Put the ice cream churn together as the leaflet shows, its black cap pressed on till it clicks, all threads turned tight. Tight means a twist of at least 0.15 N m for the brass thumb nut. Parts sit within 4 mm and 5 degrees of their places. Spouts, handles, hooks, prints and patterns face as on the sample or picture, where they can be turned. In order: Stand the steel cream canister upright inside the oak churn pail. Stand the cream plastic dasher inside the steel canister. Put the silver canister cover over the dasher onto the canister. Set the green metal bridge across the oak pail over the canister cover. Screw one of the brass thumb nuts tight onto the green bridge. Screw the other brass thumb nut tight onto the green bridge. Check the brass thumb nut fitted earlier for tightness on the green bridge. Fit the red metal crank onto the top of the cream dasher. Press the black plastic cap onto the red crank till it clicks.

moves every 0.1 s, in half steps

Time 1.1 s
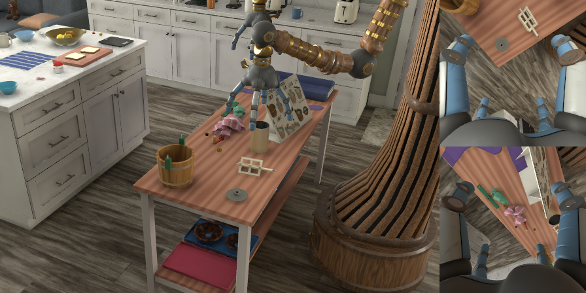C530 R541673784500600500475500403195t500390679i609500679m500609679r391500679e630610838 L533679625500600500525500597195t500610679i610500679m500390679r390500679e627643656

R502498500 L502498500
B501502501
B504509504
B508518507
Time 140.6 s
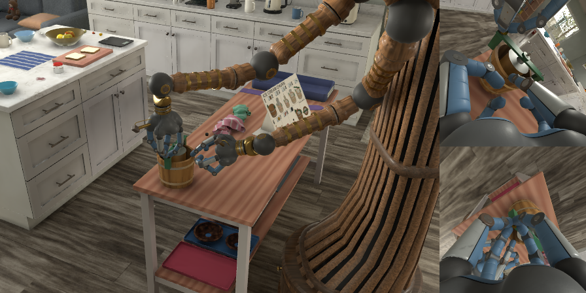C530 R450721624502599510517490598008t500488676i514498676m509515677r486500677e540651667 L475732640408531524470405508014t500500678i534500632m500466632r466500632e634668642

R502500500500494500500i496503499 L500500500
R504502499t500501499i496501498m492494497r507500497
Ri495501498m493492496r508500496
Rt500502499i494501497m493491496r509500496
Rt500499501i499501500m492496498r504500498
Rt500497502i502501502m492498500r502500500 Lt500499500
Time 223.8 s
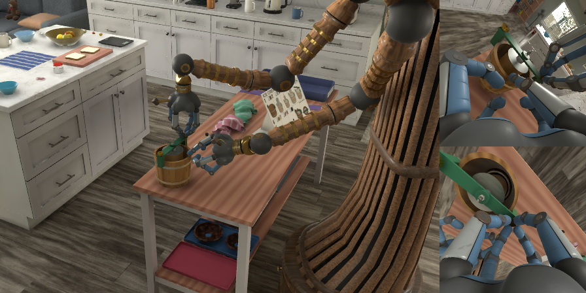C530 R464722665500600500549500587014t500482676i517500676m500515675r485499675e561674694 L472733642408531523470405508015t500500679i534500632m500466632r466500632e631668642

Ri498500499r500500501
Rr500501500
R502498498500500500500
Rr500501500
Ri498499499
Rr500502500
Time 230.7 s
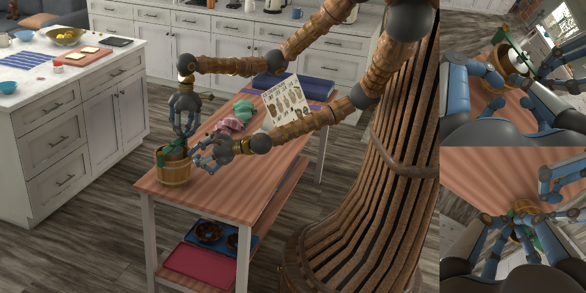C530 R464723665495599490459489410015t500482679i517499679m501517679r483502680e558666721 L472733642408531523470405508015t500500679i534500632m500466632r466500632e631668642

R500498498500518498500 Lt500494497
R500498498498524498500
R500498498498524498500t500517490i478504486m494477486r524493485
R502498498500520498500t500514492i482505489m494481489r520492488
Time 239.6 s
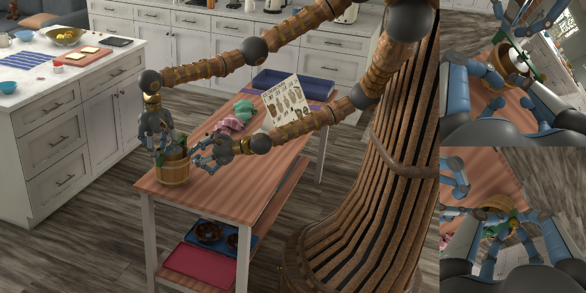C530 R443721628505599510404503527036t500472679i528500678m500528679r473500679e530638671 L472733642408531524470405508016t500501679i534500632m500466632r466500632e631668642

R502510500
hold
Lt500493496
hold
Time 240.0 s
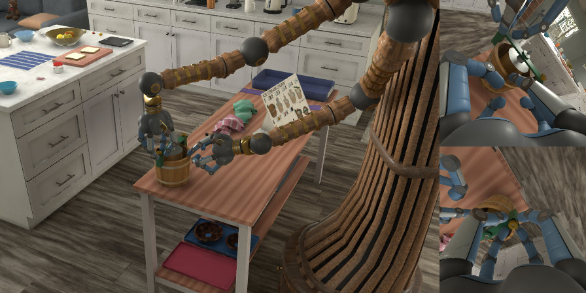C530 R443723628505599510404502526036t500472679i528500678m500528679r473500679e531639671 L472733642408531524470405508015t500501679i534500632m500466632r466500632e631668642

hold
hold
Lt500493496
Lt500492496
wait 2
R502498500t500504500i497500500m500497500r504500500
R500498500t500505500i496500500m500495500r505500500
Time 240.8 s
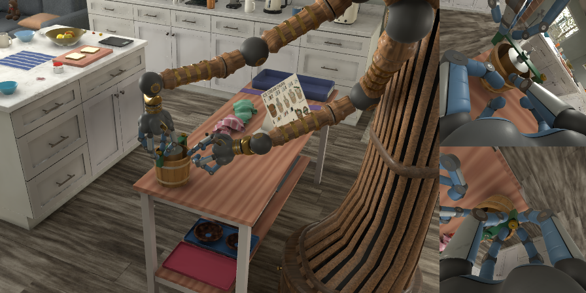C530 R443723628505599509404502526035t500473679i527500679m500528679r473500679e531639671 L472733642408531524470405508015t500500679i534500632m500466632r466500632e631668642

R500498500500500498500i496500500r506500499 Lt500493496
Rt500505500i496500500m500495500r506500499
Rt500505500i496500500m500495500r505500500
Rt500505500i496500500m500495500r504500500
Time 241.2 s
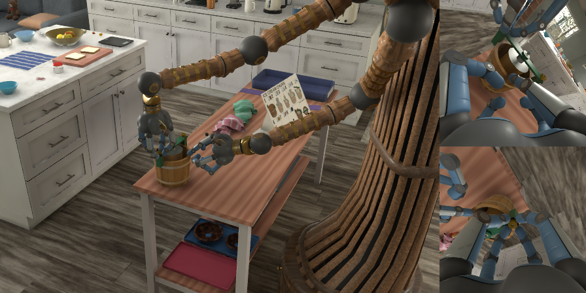C530 R443723628506599510404503526022t500480679i523500679m500522679r480500679e530637670 L472733642408531524470405508015t500500679i534500632m500466632r466500632e631668642

Rt500505500i495500500m500495500r505500500
Rt500500499i495500500m500495500r500500499 Lt500494496
Rt500499500i495500500m500499500r499500500
Rt500504498i497500498m500495497r505500497
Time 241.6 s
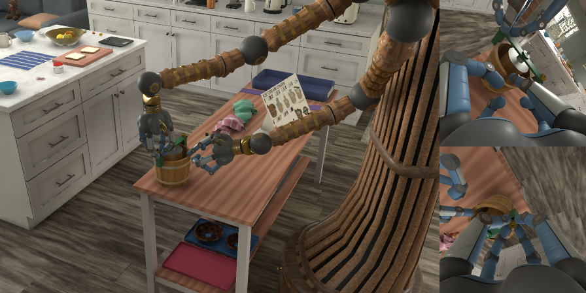C530 R443723628506599510404503526019t500480679i518500680m499519680r480500679e530637670 L472733642408531524470405508015t500501679i534500632m500466632r466500632e631668642

Rt500513494i486500491m500484490r518500491
Rt500518490i479500486m501477485r526500485
Rt500518490i478500486m501476485r525500485
Rt500519489i476499485m501473483r527501484 Lt500493496
Rt500522486i472499481m500469479r531501480
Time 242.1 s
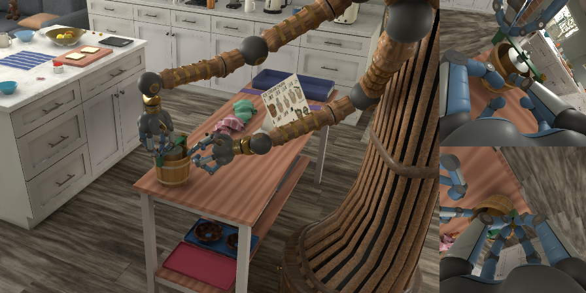C530 R443723628505599510404503527015t500483679i517500678m499518679r483499678e530637670 L472733642408531524470405508015t500501679i534500632m500466632r466500632e631668642

R502496500500504502500
R502496500500510502500
R502496500500512500500r530502480
R502496500500512500500
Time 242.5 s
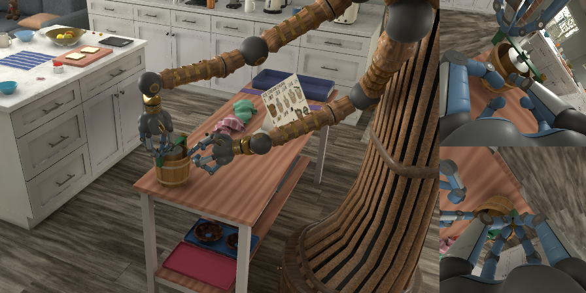C530 R443723628505599509406502534014t500484678i517500678m500517679r483500678e530638670 L472733642408531524470405508015t500501679i534500632m500466632r466500632e631668642

R502496498500512502500
R504496499500514502500
R504496499500514502500 Lt500492496
R502496498500512500500t500521487m497469479r530498480
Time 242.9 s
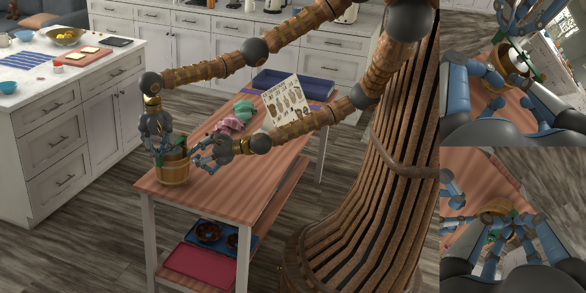C530 R443723628505599509410500544013t500484678i517499678m502517678r484502678e531639671 L472733642408531523470405508015t500500679i534500632m500466632r466500632e631668642

R502496500500512500500
R502496498502514502500t500520488i473502482m496471480r528497482 Lt500493496
R502496498502514502500t500515492i480503488m496478487r520497488 Lt500494496
R502496498500512502500t500516491i479503487m495477486r522496487 Lt500495496
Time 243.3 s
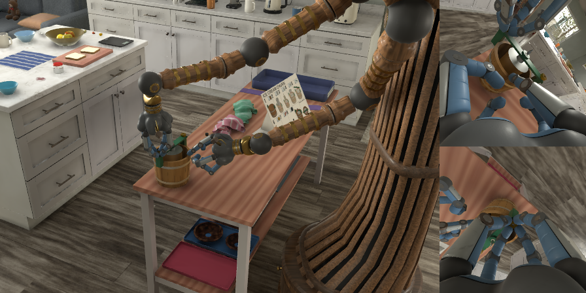C530 R443723628505599509415500553013t500484678i517498678m502517678r484502678e531639670 L472733642408531523470405508015t500501679i534500632m500466632r466500632e631668642

R504496499500512502500t500518489i475503484m495474483r525496484 Lt500494496
R504498499502514502500t500520487i473504482m495471480r528495482 Lt500493496
R504498499502514502500t500521487i471504481m494469479r529495481
R504496499500514502500i471505481r528494481
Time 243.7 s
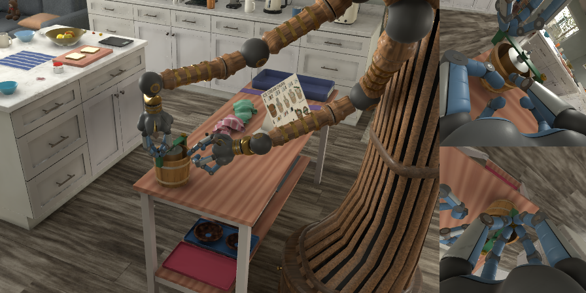C530 R443723628504599509420498560013t500484678i517497678m503517678r485503678e531639670 L472733642408531523470405508015t500501679i534500632m500466632r466500632e631668642

R502496498500510500500m492469479r528493481
hold
Ri471507480m491469479r528492481 Lt500493496
hold
hold
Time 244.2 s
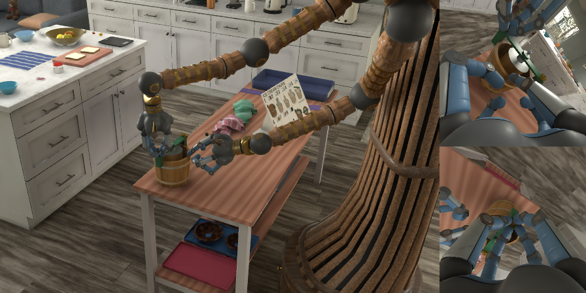C530 R443723628505599509422498563013t500484678i517497678m503517678r485503678e531639670 L472733641408531523470405508015t500501679i534500632m500466632r466500632e631668642

R504498499500508502500t501521487i471508480m490469479r528491481 Lt500492495
R504498499500516502500
R502496500500520502500t501521487i471509481m489469479r528489481e494490499
R502496500502520502500
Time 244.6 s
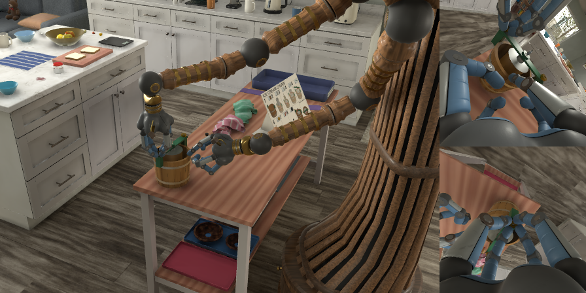C530 R443723628505599509429497570013t500484678i517497678m504517678r485503678e531639670 L472733641408531523470405508015t500500679i534500632m500466632r466500632e631668642

hold
R504496499500506500500t501521487i471511480m487469479r528488481
L504502501
Rt501521487i471512480m487469478r528487481 Lt500493496
Rt501521487m486469478r528486481
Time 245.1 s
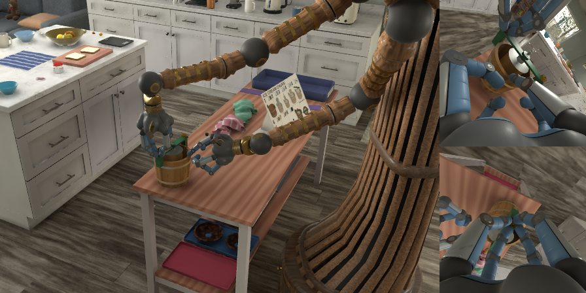C530 R443723628505599509431497572013t500484678i517498678m504517678r485503678e531639670 L472733641408531523470405508015t500500678i534500632m500466632r466500632e631668642

R502498498500506502500t502521487i471512480
R502498498500512502500t502521487i471513480
R502496498500514500500t502521487m485469478r528485481
R503496496500514500500t502521487r528485480
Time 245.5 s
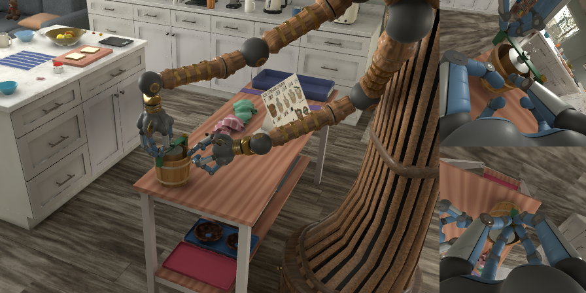C530 R443723628505599509436496577013t500484678i517498678m504517678r485503678e531639670 L472733641408531523470405508015t500500679i534500632m500466632r466500632e631668642

R505496497500510502500t502521487i471514480r528484480
R505496497500506502500t502521487m484469478
Rt502521487i471515480
R504500499t502521487i471509480m490469478r528488481
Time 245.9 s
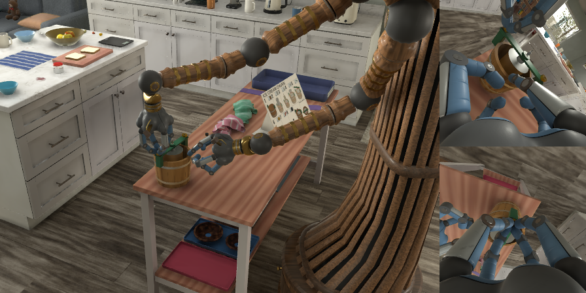C530 R442721628504600509438496578003t500491675i512507675m493513676r487495677e531639670 L472732641408531523470405508014t500499678i534500632m500466632r466500632e631668642

Rt500515490i476493483m507474481r527505481
R502498500500500500500 Lt500494497
hold
Ri476494483m506474482
hold
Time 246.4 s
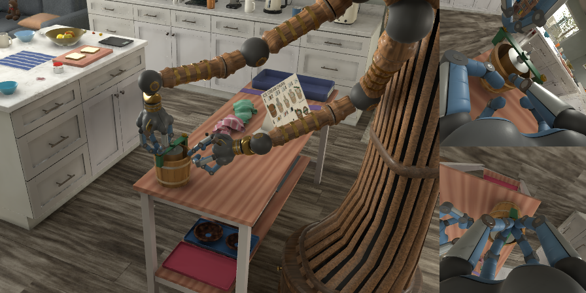C530 R442721628505600509438496578003t500490675i512506676m494513676r487496677e531639670 L472732641408531523470405508014t500500679i534500632m500466632r466500632e631668642

Ri476496483m504474482r527504481
R502502498500508500500t500511492i480496486m504478485r522504484
R504506501502520502500t500499498i495496495m504493494r507504494 Lt500495497
R506506501502528502500t500486503i510496502m504509501r490504501
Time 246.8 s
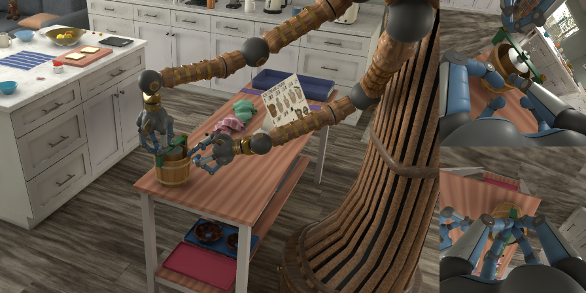C530 R442721628505600509444495582003t500490675i513505676m495513676r487497676e531639670 L472732642408531523470405508015t500500679i534500632m500466632r466500632e631668642

R506502499502532502500t500482504i515496504m504515503r485504503
R504500499502524502500i517496505m504517504 Le491496505
Rt500490502i511497503m502510502r491501502 Le485488516
Rt500498500i503499500 Le478480523
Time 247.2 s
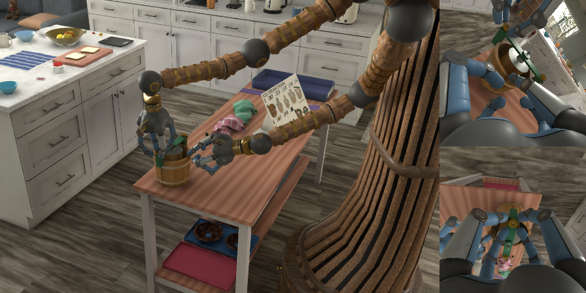C530 R443722628505599509458494590037t500471679i529500679m500528679r472500679e532639669 L472733641408531523470405508015t500501679i534500632m500466632r466500632e630667643

Rr499500500 Le476476527
R504494501500506500500 L502496498
R504490499500512502500 L507490497
R502482498502512502500 L513478494
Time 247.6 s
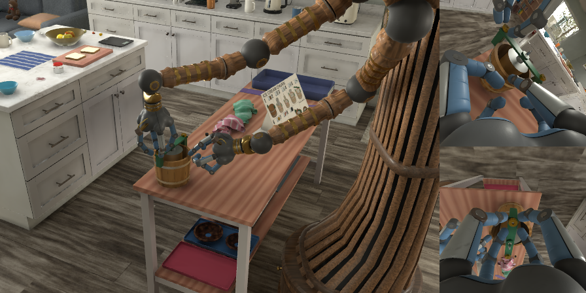C530 R443721628505600508462494592037t500472679i528500679m500528679r472500679e532640670 L473732641408531523470405508012t500497677i534500632m500466632r466500632e629663647

R504472501 L520468489e515490510
R507454505500498500500 L525462484t500503502e518488513
R512440514498492500500 L530462478t500505502e520484515
R521438534498480498500 L532466477t500504502e520484513
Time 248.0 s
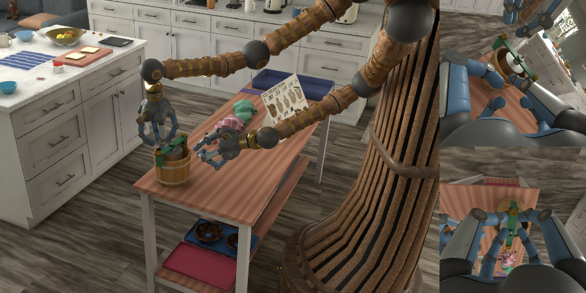C530 R444710630504600508460494591037t500472679i528500679m500528679r472500679e533642674 L479724637408531523470405508013t500499678i534500632m500466632r466500632e634660651

R534448558499466496500 L534470475e523488510
R545466578497450495500 L537474473e523490506
R551482589497436493500 L539476472e516484513
R551496591497428493500 L541478472e507472523
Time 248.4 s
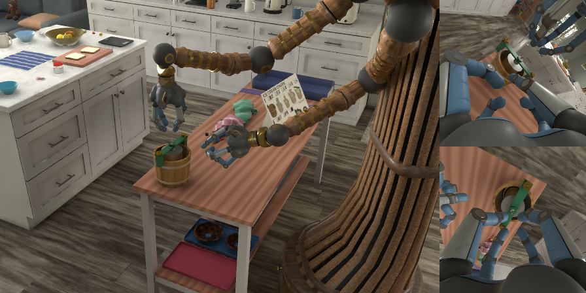C530 R454703647503600507427497568037t500472679i528500679m500528679r472500679e539653690 L487718632408531524470405508014t500500679i534500632m500466632r466500632e639656653

R549506589495426493500 L539482470e497468530
R547510586497424493500 L539484470e491466529
R548516582497424493500 L541486470e489466529
R546518580497424493500 L537486473e484466528
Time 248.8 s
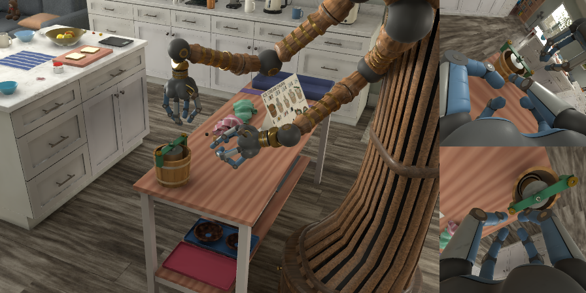C530 R464706666502600505402501517037t500472679i528500679m500528679r472500679e549662708 L496715626408531523470405508014t500500678i534500632m500466632r466500632e639648660

R545520578497424495500 L530490476e487476518
R543524575497424495500 L519494485e493490507
R545528576497424495500e548516568
R545530578498426498500
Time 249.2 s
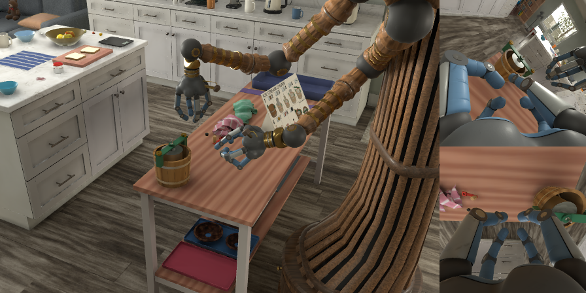C530 R473712683501600504408502460037t500472679i528500679m500528679r472500679e561668723 L499714623408531523470405508014t500500678i534500632m500466632r466500632e638645662

R544532580498426498500
R547538578496426497500
R548542580496426497500
R546546580498430498500e562508554
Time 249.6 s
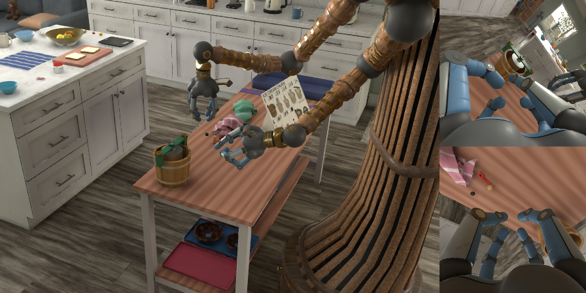C530 R483721701500600501444501417037t500472679i528500679m500528679r472500679e576672735 L499714623408531524470405508014t500500678i534500632m500466632r466500632e638645662

R545552578500438498500e561504552
R543558575500446500500e560504542
R540566569498452500500
R534568556498464500500
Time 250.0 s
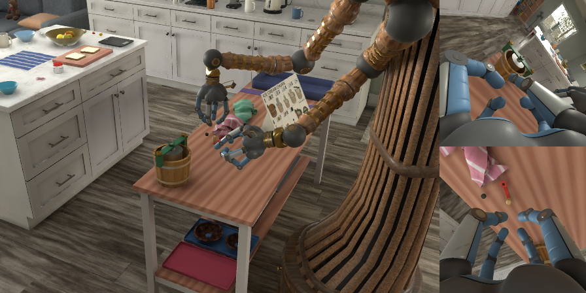C530 R491735717500600500480500402037t500472679i528500679m500528679r472500679e590673744 L499714623408531523470405508014t500500678i534500632m500466632r466500632e638645662

R524566538500476500500
R515554523502488500500
R507536507502496500500
R504518501
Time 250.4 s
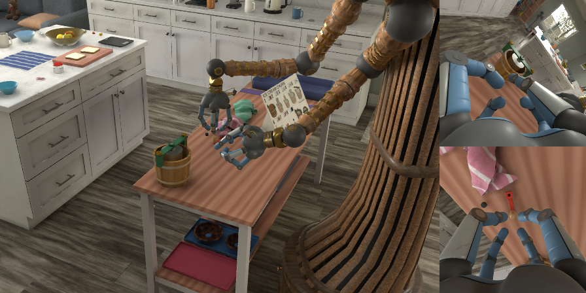C530 R494746721500600500489500401037t500472679i528500679m500528679r472500679e596675745 L499714623408531523470405508014t500500678i534500632m500466632r466500632e638645662

R502506498500500500500
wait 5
R500498498
hold
hold
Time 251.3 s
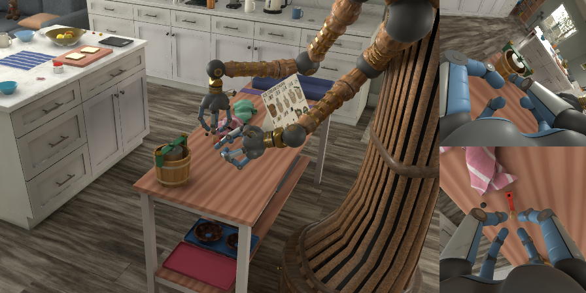C530 R494746721500600500489500401037t500472679i528500679m500528679r472500679e595675745 L499714623408531523470405508014t500500678i534500632m500466632r466500632e638645662

R502500498r501500500
R502516498500498500500t500501500i498500499m500498499r503500499
R500534498t500505498i492500497m500492497r509500497
R501548496t500501499i498500499m500498499r503500499
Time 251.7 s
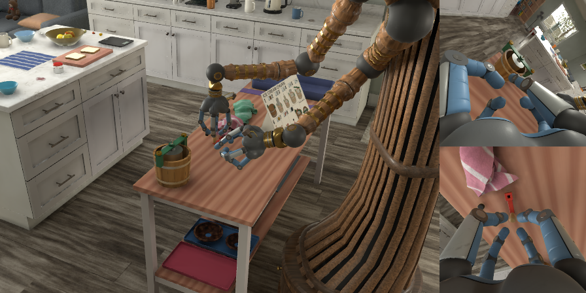C530 R494752721500600500490500401030t500474678i524500677m500524677r477500677e595676744 L499714623408531523470405508014t500500678i534500632m500466632r466500632e638645662

R502556498t500505498i493500497m500493497r507500497
R502546498t500499501i501500501m500501501r499500501
R500530498t500503499i496500498m500496498r504500498
R502514498t500497502i505500503m500505503r494500503
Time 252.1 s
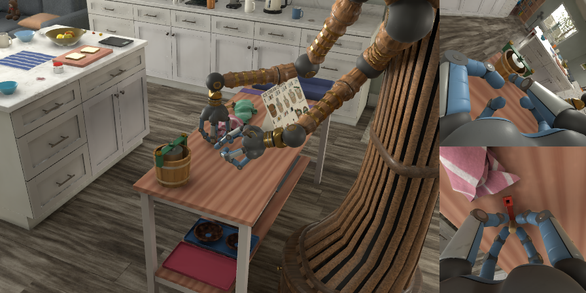C530 R494761721500600500490500401026t500476677i522500676m500522676r479500677e595677741 L499714623408531523470405508014t500500678i534500632m500466632r466500632e638645662

R502502498i504500502r495500502
hold
hold
Rt500503500i498500500m500498500r503500500
Rt500505500i496500500m500495500r505500500
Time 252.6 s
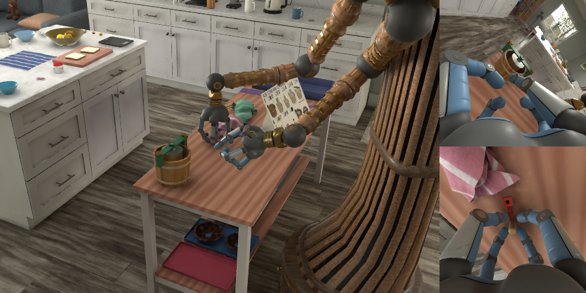C530 R494761721500600500490500401033t500474679i526500679m500527679r474500679e595677741 L499714623408531523470405508014t500500678i534500632m500466632r466500632e638645662

R500496498t500505500
Rt500505500i496500500m500495500r505500500
Rt500505500i496500500m500495500r505500500
Rt500505500i496500500m500495500r505500500
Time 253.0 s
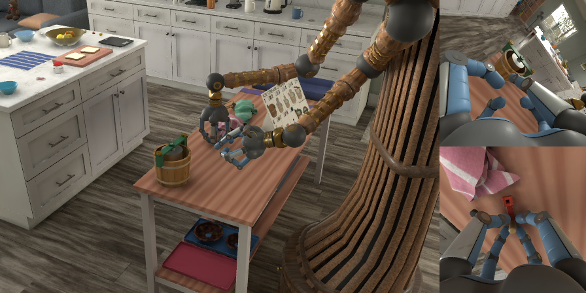C530 R494761721500600500490500401021t500480679i522500679m500521679r480500679e595677741 L499714623408531523470405508014t500500678i534500632m500466632r466500632e638645662

Rt500505500i495500500m500494500r506500500
Rt500505500i495500500m500494500r506500500
Rt500505500i495500500m500494500r506500500
Rt500501500i499500500m500499500r506500500
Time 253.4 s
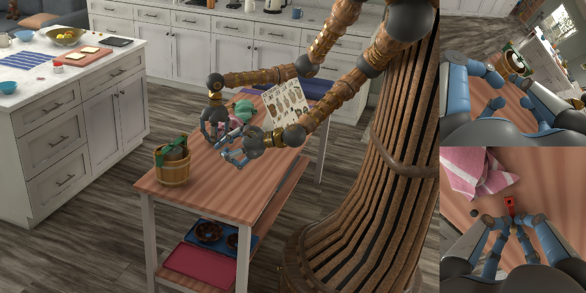C530 R494761721500600500490500401011t500485680i517500679m500516680r486500680e595677741 L499714623408531523470405508014t500500678i534500632m500466632r466500632e638645662

Rt500504498i496500498m500494497r505500498
Rt500509494i488500493m500486492r512500492
Rt500514492i480500488m500479487r519500487
Rt500515491i478500487m500477486r521500486
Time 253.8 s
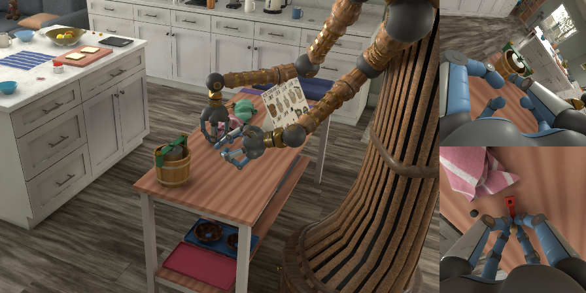C530 R494761721500600500490500401008t500486679i517500679m500515679r488500679e595677741 L499714623408531523470405508014t500500678i534500632m500466632r466500632e638645662

R502496498r520500487
R502484500m501479487
R502468498i478499487
R499446496500498500500e495488517
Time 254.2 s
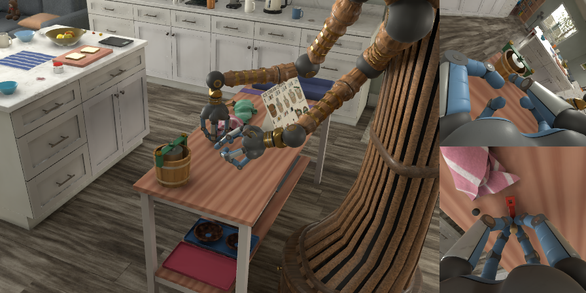C530 R494759721500600500490500401008t500486679i517501679m500514679r488500679e596677742 L499714623408531523470405508014t500500678i534500632m500466632r466500632e638645662

R498426490500496500500e488484522
R495412479500492500500
R489408466500486500500
R485412451500478498500
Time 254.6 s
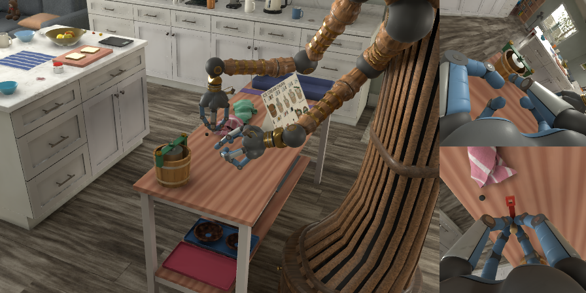C530 R492740717499600500496500400008t500486679i517501679m500514679r488500679e592673746 L499714623408531523470405508014t500500678i534500632m500466632r466500632e638645662

R481418442500470498500
R477428430500462500500i478498487r519501488
R473438423500456500500
R472448417500448500500
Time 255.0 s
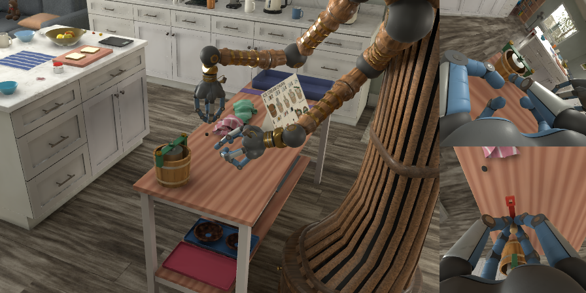C530 R487724703500600501524501403008t500486679i517501679m500514679r488500679e580667748 L499714623408531523470405508014t500500678i534500632m500466632r466500632e638645662

R471454413500442500500
R469462410498438500500
R470468408498434500500
R470474408500432500500
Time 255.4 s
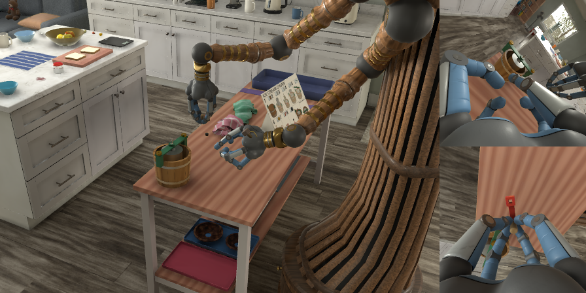C530 R480716683500600500565500424008t500486679i517501679m500514679r488500679e562657745 L499714623408531523470405508014t500500678i534500632m500466632r466500632e638645662

R468478406500432502500
R468482406498434502500i478497486m502479487e425452462
R468486404498436500500
R468490404498438500500
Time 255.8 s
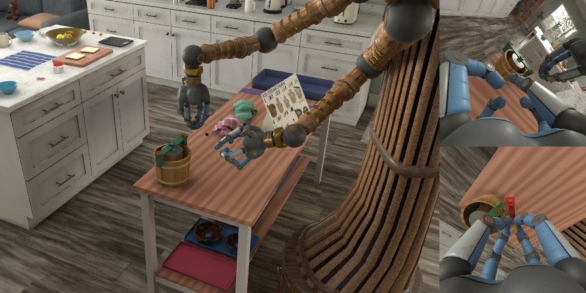C530 R472712662500600501594500466008t500486679i517500679m500514679r488500679e545646736 L499714623408531523470405508014t500500678i534500632m500466632r466500632e638645662

R468494406498444502500
R472496417498454502500
R477498430500466502500
R483498451500478502500
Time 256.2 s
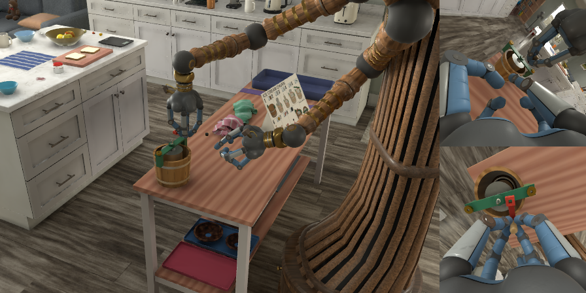C530 R466712644501600500600499502008t500486679i517500679m500514679r488500679e534639722 L499714623408531523470405508014t500500678i534500632m500466632r466500632e638645662

R490500470498488502500
R496500487
Rt501515491i478496486r518502488
R502498498500500502500
